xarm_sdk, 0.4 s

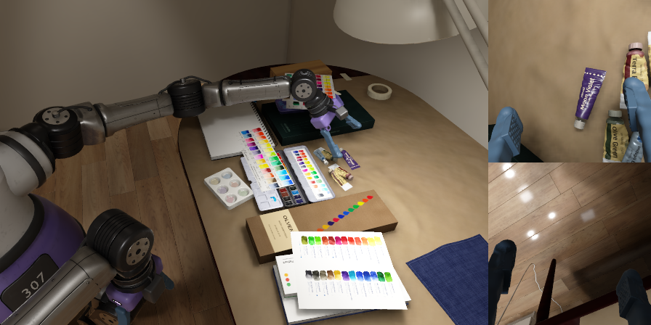R 443 40 91, 0 0 -100, 0 100 0, 100. L 637 701 72, 65 14 -75, -17 -93 -32, 100. Camera 734 -160 726, -33 66 -67, 90 44 0
right.set_servo_cartesian([443.3, 40.2, 91.0, 180.0, 0.0, 180.0])
right.set_gripper_position(850)
left.set_servo_cartesian([636.7, 701.0, 72.4, -156.6, -35.6, -24.6])
left.set_gripper_position(850)

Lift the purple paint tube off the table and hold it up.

right.set_servo_cartesian([443.3, 40.2, 87.0, 180.0, 0.0, 180.0])
left.set_servo_cartesian([637.0, 700.6, 68.4, -156.6, -35.5, -24.6])
